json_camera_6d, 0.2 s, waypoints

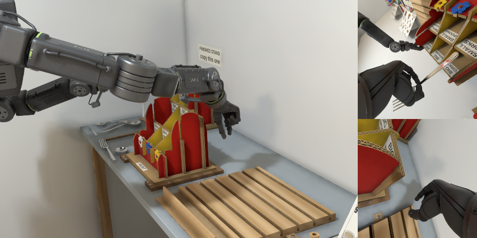R 142 43 1434, 19 97 16, 51 -24 83, 14, tips 13 21 105, 13 58 105, 5 36 62, -8 34 56, -18 33 50. L -116 -115 1573, 76 -15 63, -64 -16 75, 0, tips 15 -31 91, 17 -44 92, 6 -37 53, -8 -36 47, -19 -36 43. Base. Camera 612, -6 -95 -31
{"right": {"position": [0.142, 0.043, 1.434], "rotation": [-0.839, 0.072, 0.539, 0.510, -0.238, 0.826], "gripper": 0.014, "thumb": [0.013, 0.021, 0.105], "index": [0.013, 0.058, 0.105], "middle": [0.005, 0.036, 0.062], "ring": [-0.008, 0.034, 0.056], "little": [-0.018, 0.033, 0.050]}, "left": {"position": [-0.116, -0.115, 1.573], "rotation": [0.014, 0.975, 0.223, -0.644, -0.162, 0.747], "gripper": 0.000, "thumb": [0.015, -0.031, 0.091], "index": [0.017, -0.044, 0.092], "middle": [0.006, -0.037, 0.053], "ring": [-0.008, -0.036, 0.047], "little": [-0.019, -0.036, 0.043]}, "base": [0.000, 0.000, 0.000]}

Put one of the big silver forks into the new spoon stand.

{"right": {"position": [0.142, 0.042, 1.434], "rotation": [-0.839, 0.073, 0.539, 0.510, -0.239, 0.826], "gripper": 0.014, "thumb": [0.012, 0.021, 0.105], "index": [0.012, 0.058, 0.105], "middle": [0.005, 0.037, 0.062], "ring": [-0.008, 0.034, 0.055], "little": [-0.018, 0.033, 0.049]}, "left": {"position": [-0.110, -0.114, 1.566], "rotation": [0.013, 0.975, 0.222, -0.640, -0.162, 0.751], "gripper": 0.000, "thumb": [0.016, -0.039, 0.086], "index": [0.017, -0.038, 0.088], "middle": [0.006, -0.037, 0.053], "ring": [-0.009, -0.035, 0.048], "little": [-0.018, -0.036, 0.043]}, "base": [0.000, 0.000, 0.000]}
